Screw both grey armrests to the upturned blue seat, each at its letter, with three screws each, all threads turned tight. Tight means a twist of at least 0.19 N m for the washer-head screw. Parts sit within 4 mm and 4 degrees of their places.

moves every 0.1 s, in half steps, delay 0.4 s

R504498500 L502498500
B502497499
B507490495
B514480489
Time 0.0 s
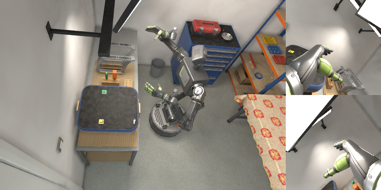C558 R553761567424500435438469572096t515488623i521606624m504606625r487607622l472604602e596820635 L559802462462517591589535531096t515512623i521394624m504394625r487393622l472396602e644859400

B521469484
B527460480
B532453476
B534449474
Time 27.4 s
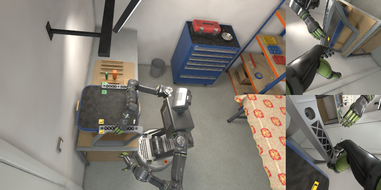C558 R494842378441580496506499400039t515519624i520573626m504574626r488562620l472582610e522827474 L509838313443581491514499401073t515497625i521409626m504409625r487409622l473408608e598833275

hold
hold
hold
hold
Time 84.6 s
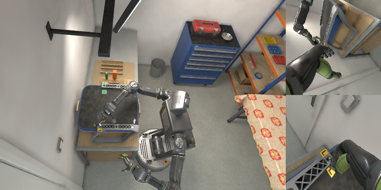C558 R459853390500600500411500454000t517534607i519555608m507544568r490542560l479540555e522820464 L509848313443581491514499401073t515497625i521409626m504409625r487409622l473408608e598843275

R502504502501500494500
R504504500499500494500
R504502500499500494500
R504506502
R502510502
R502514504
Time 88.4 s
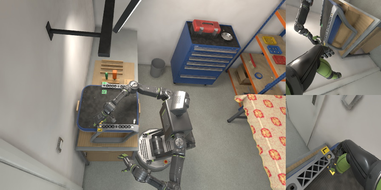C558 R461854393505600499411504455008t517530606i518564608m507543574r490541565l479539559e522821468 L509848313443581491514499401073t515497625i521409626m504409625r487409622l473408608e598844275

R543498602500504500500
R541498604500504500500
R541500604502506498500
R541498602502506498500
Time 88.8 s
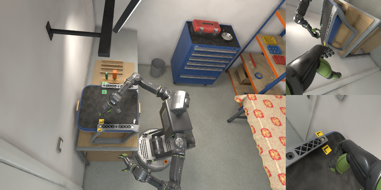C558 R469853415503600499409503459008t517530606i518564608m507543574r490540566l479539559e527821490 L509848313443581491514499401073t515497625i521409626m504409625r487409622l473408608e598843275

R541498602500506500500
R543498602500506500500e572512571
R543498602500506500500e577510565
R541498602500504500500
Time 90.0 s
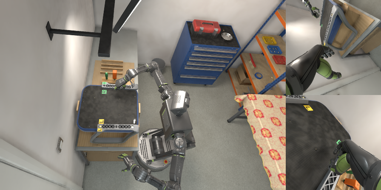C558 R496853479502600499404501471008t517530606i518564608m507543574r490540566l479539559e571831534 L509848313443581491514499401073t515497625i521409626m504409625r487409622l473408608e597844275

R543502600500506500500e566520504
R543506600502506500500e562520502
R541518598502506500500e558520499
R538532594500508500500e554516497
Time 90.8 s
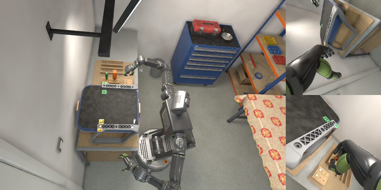C558 R514855522500600500402500479008t517530606i518564608m507543574r490540566l479539559e603839539 L509847313443581491514499401073t515497625i521409626m504409625r487409622l473408608e597844275

R508602519500506500500e531512493
R503606508502506500500e516506495
R502608502502504500500e510506497
R500606500e504508498
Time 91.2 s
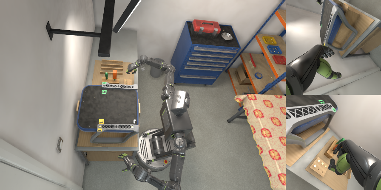C558 R520870538500600500401500484008t517530606i518564608m507543574r490540566l479539559e614842538 L509847313443581491514499401073t515497625i521409626m504409625r487409622l473408608e597844275

R500604498500504500500e492506501
R500602498e486504503
R502592500502504502500e484506503
R500576500
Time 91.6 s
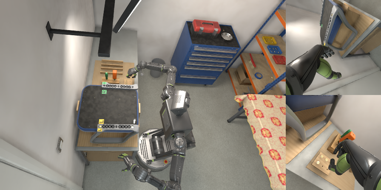C558 R521893541500600500401500488008t517530606i518564608m507543574r490540566l479539559e618844537 L509848313443581491514499401073t515497625i521409626m504409625r487409622l473408608e597844275

R500560498
R500544498
R500522498500500500500
R502506500
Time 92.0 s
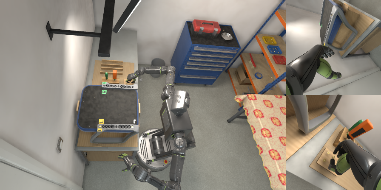C558 R521915541500600500400500490008t517530606i518564608m507543574r490540566l479539559e616845537 L509848313443581491514499401073t515497625i521409626m504409625r487409622l473408608e597844275

hold
hold
hold
hold
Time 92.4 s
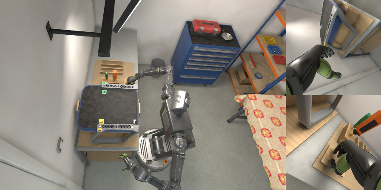C558 R521925541500600500400500491008t517530606i518564608m507543574r490540566l479539559e612845538 L509848313443581491514499401073t515497625i521409626m504409625r487409622l473408608e597844275

hold
R498498496
R497498494
R498498496
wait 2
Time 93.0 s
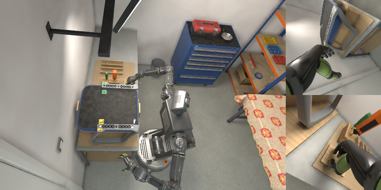C558 R521925541500600500400500491008t517530606i518564608m507543574r490540566l479539559e612845538 L509848313443581491514499401073t515497625i521409626m504409625r487409622l473408608e597844275

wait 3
R500506500
R502516500
R502520500
R502518502
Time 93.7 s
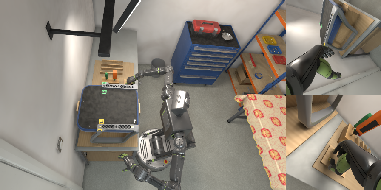C558 R521925540500600500400500491008t517530606i518564608m507543574r490540566l479539559e612845538 L509848313443581491514499401073t515497625i521409626m504409625r487409622l473408608e597844275

hold
R500502500
hold
Rt500505500i500495500
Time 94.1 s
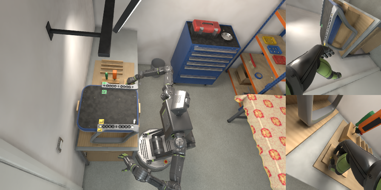C558 R521929540500600500400500491008t517530606i518564608m507543574r490540566l479539559e610845538 L509848313443581491514499401073t515497625i521409626m504409625r487409622l473408608e597844275

hold
Ri501495500
Ri501495500
Rt500501500i501495500
Rt500497500i500495500
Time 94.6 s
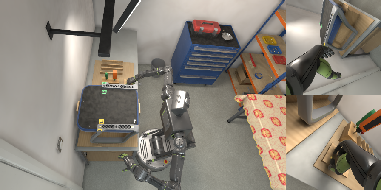C558 R521930541500600500400500491007t517531607i518563608m507543574r490540566l479539559e609845538 L509848313443581491514499401073t515497625i521409626m504409625r487409622l473408608e597844275

Rt500498499i500499499
Rt500502498i500498498m500500498r500500498l500500499
Rt501504498i501497498m500500497r500500497l500500497
Rm500500497
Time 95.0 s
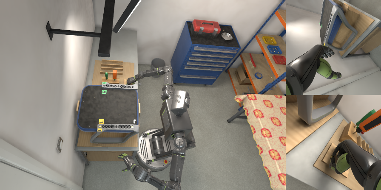C558 R521930541500600500400500491000t517535607i519557608m507543574r490540566l479539559e609845538 L509848313443581491514499401073t515497625i521409626m504409625r487409622l473408608e597844275

Rt500502499i500497499m500500497r500500497l501500497
Rm500500497r500501498l501501498
Rr500501498
Rt500502499l500501499
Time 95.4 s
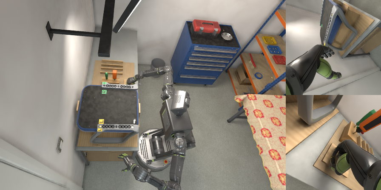C558 R521930541500600500400500491000t517534606i519555608m507543572r490540564l479539558e610845538 L509848313443581491514499401073t515497625i521409626m504409625r487409622l473408608e597844275

R500490498
R500476498
R500462500
R502452500
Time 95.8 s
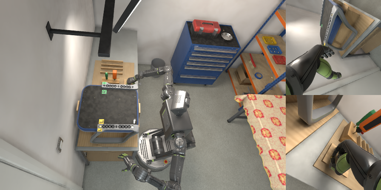C558 R521930541500600500400500491000t518534606i519555608m507543569r490541561l479540555e610845538 L509848313443581491514499401073t515497625i521409626m504409625r487409622l473408608e597844275

R500436498
R500418498
R500402498
R500392498
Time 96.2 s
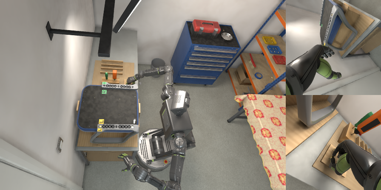C558 R521925541500600500400500491000t518534606i519555608m507543568r490541561l479540555e611845538 L509848313443581491514499401073t515497625i521409626m504409625r487409622l473408608e597844275

R500388498e512500497
R500390500
R500390498m500501500
R500390496i501497498m500501499r500501499
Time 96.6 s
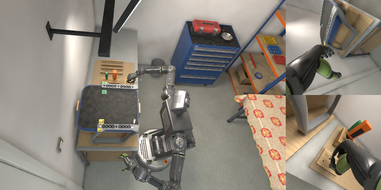C558 R521909541499600500400499491000t518534606i519555608m507543568r490541561l479540555e617843537 L509848313443581491514499401073t515497625i521409626m504409625r487409622l473408608e597844275

R497390488l500500499
R496394478m500500499e473498506
R492400459r500500499
R487408443498498500500m500500499
